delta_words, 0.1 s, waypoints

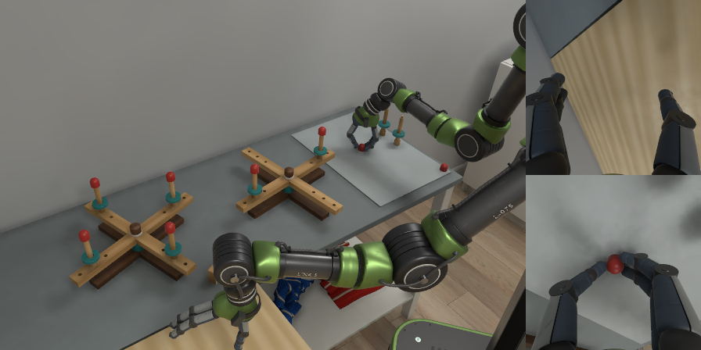R 359 1005 1462, 0 100 0, 99 0 -15, 19, tips 0 -18 146, 12 17 147, -12 18 147. L -108 897 602, -53 85 -6, 84 53 9, 126, tips 0 75 145, 12 -74 147, -12 -74 147. Base. Camera 1033, 0 62 79, 100 -1 0

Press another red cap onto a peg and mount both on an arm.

R right 10 up 60 away 10 tipaway 0 close 19t500531481i500476488m500475488 L right 0 cw 1 B500500500
